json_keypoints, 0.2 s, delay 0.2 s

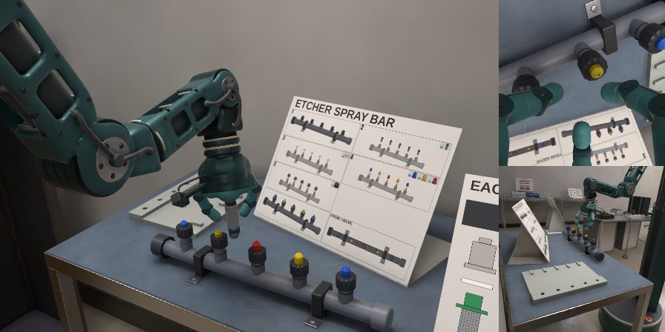R 468 220 137, 19 34 -92, 33 86 39, 41, tips 0 -29 153, 26 15 152, -25 14 152. Base. Camera 120 -509 556, 44 82 -37, 87 -49 -6
{"arm": {"points": [445.0, 179.6, 247.5, 457.7, 194.0, 125.2, 478.0, 246.9, 148.9], "thumb": [0.0, -28.8, 152.8], "index": [25.6, 14.8, 152.3], "middle": [-24.8, 14.3, 151.9]}, "base": [0.0, 0.0, 0.000]}

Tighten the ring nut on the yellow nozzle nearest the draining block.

{"arm": {"points": [475.0, 205.8, 253.4, 474.6, 204.6, 129.4, 447.7, 258.4, 144.5], "index": [26.0, 14.8, 152.4], "middle": [-24.7, 14.2, 151.8]}, "base": [0.0, 0.0, -0.001]}
